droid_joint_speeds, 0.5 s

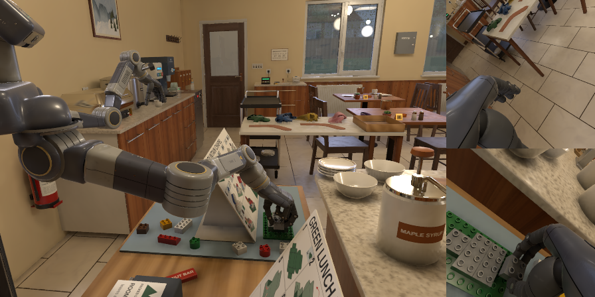R joints 46 78 -94 71 43 -72 78, 627 -354 64, 0 0 -100, 72 -69 0, 26, tips 16 26 124, 24 67 125, 6 67 125, -10 43 56, -22 41 51. L joints 28 87 2 51 3 -101 -7, 620 470 357, 0 0 -100, -94 -34 0, 96, tips 15 12 123, 21 -106 124, 4 -106 125, -13 -107 122, -28 -104 102. Torso joints 547. Base. Camera 15 -914 548, 56 77 -29, 80 -60 -3

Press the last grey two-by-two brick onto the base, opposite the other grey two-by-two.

[0.00, -0.08, -0.03, -0.04, -0.07, 0.06, 0.02, 0.88, 0.000, 0.000, 0.000, 0.000, 0.000, 0.000, 0.000, 0.000, 0.000, 0.000, 0.000, 0.000, 0.000, 0.000, 0.000, 0.00, 0.00, 0.00, 0.00, 0.00, 0.00, 0.00, 0.00, 0.000, 0.000, 0.000, 0.000, 0.000, 0.000, 0.000, 0.000, 0.000, 0.000, 0.000, 0.000, 0.000, 0.000, 0.000, 0.000, 0.000, 0.000, 0.000]
